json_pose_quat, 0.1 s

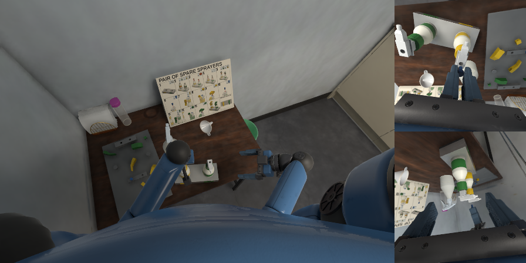R 331 -222 215, 22 80 -56, -96 27 0, 93. L 364 30 229, 21 0 -98, -2 100 0, 12. Base. Camera 95 -6 990, 47 -5 -88, -10 -100 0
{"right": {"position": [0.331, -0.222, 0.215], "rotation": [0.373, -0.536, 0.703, 0.283], "gripper": 0.093}, "left": {"position": [0.364, 0.030, 0.229], "rotation": [0.105, -0.007, 0.994, 0.001], "gripper": 0.012}, "base": [0.000, 0.000, 0.000]}

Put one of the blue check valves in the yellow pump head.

{"left": {"position": [0.365, 0.030, 0.222], "rotation": [0.101, -0.007, 0.995, 0.001], "gripper": 0.009}}
